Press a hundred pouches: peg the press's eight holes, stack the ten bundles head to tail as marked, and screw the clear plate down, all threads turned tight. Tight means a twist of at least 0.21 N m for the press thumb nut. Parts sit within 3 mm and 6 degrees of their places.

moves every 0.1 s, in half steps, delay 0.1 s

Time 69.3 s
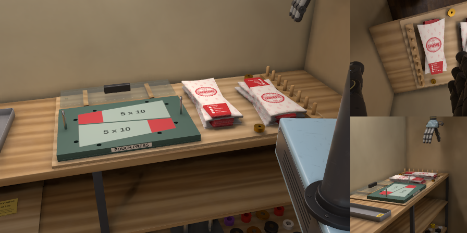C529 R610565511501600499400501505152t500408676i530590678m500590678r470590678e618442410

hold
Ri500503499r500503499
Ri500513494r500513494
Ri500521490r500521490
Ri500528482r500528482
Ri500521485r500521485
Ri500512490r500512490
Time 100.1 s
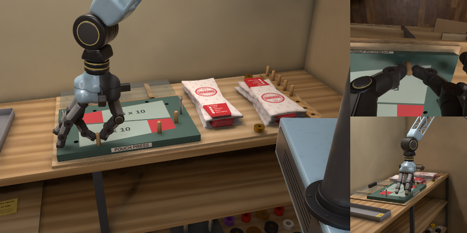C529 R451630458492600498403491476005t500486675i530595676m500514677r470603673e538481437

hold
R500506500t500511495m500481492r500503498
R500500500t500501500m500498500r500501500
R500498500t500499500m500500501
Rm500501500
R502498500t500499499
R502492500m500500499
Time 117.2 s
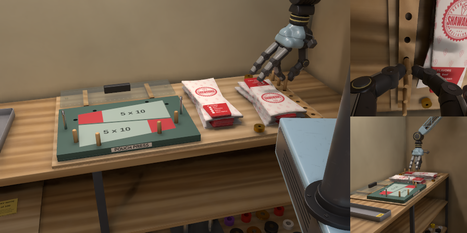C529 R598625543492600497403492476006t500484675i530613666m500514677r470612667e631481463

R435408483i500492505r500492505
R400428472500500500500i500492505r500492505
R370460467i500492505r500492505
R363484463i500492504r500493503
R361498462
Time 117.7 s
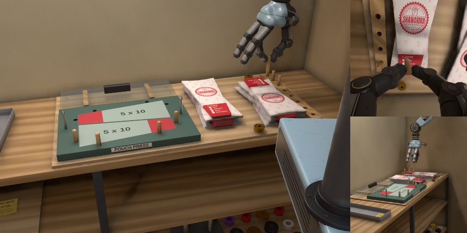C529 R576607538492600498403492476006t500484675i530601674m500514677r470600674e622470454

R359500462
R359500462i500497501r500498501
R358500464
R360500464
R359500462
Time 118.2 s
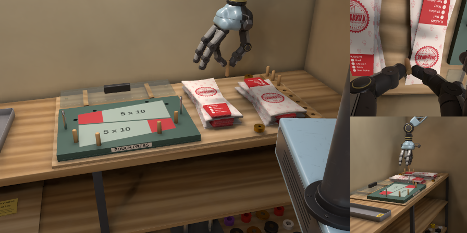C529 R541607529493600497403492476006t500484675i530595676m500514677r470595676e603470455

R359500462
R361502462
R363510463
R370522465
R402550474
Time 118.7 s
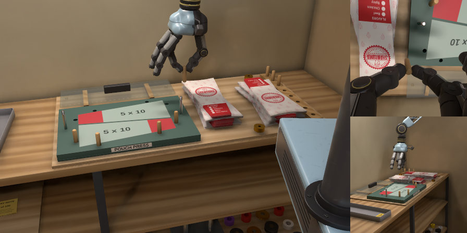C529 R506609520493600497403492476006t500484675i530594676m500514677r470595676e583473456

R441572485
R478572494
R494552498
R500526498
hold
